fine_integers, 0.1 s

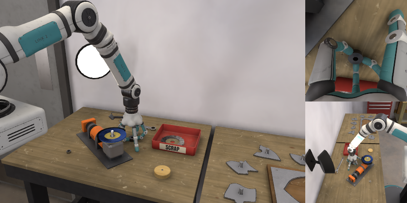R 636 -61 864, 0 0 -100, 89 -45 0, 32, tips 0 -25 133, 103 -33 137, 14 19 132, -14 19 133, -104 -34 137. Base. Camera -221 -683 1480, 80 47 -37, 51 -86 0
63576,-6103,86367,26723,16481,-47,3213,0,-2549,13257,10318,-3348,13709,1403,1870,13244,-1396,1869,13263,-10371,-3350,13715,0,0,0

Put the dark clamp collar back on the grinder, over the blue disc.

63575,-6147,86865,26722,16480,-43,1720,0,-2368,13149,9918,-3248,14009,1197,1730,13156,-1219,1680,13158,-10539,-3399,13540,-4,-3,0
